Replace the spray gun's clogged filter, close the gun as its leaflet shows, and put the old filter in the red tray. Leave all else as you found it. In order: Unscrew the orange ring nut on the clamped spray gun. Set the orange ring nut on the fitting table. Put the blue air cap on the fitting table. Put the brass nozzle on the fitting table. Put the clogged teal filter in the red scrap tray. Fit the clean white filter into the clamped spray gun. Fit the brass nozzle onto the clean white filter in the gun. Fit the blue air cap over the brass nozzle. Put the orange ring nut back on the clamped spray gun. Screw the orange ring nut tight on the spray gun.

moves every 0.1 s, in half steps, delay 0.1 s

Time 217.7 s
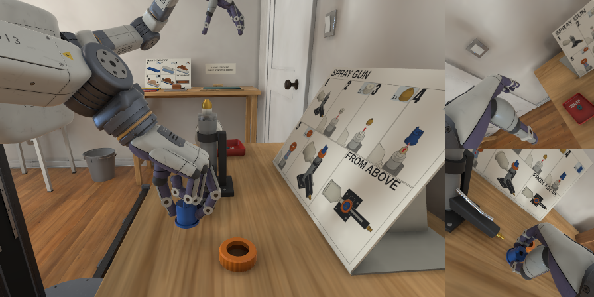C518 R485550340500600500600500503025t515526624i524565625m507566625r490540559l479540553e425485265 L500473482500600500400500497096t515512623i521394624m504394625r487393622l472396602e423470527

R508410551e541450529
R509414561r499501499l500501499e549440538
R510418567
R510422569
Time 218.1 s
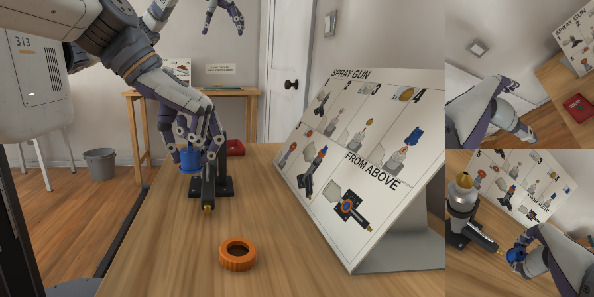C518 R487531351500600500600500504025t515526624i524565625m507566625r490541557l478541552e432475271 L500473482500600500400500497096t515512623i521394624m504394625r487393622l472396602e423470527

R510424573500498500500r500502499l500501499
R511430577
R511434581e546444570
R511440585
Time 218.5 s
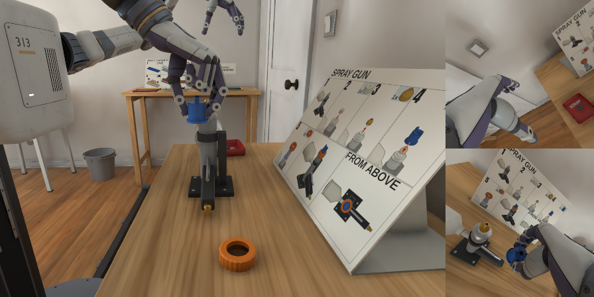C518 R489515366500600500600500505025t515526624i524565625m507566625r490543556l478542551e443464283 L500473482500600500400500497096t515512623i521394624m504394625r487393622l472396602e423470527

R511452579
R510472569
R508492551
R505514530500498500500
